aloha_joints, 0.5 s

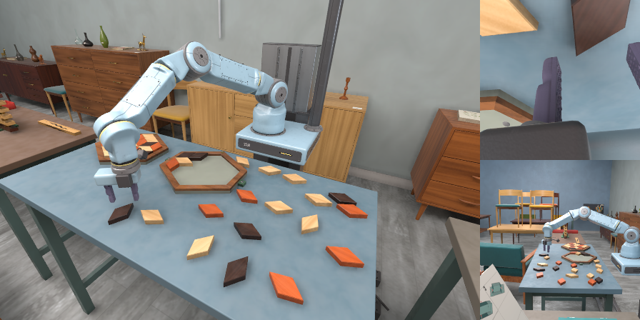R joints 24 64 27 61 -47 71 -53, 713 -144 51, 0 0 -100, 59 -81 0, 52. Torso joints 539. Base. Camera 1046 361 469, -78 -40 -49, -47 88 2
[0.422, 1.125, 0.468, 1.063, -0.828, 1.242, -0.929, 0.72, 0.539, 0.000, 0.000, 0.000]

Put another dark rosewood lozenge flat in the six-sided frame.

[0.374, 1.201, 0.441, 0.902, -0.829, 1.315, -0.929, 0.72, 0.539, 0.000, 0.000, 0.000]
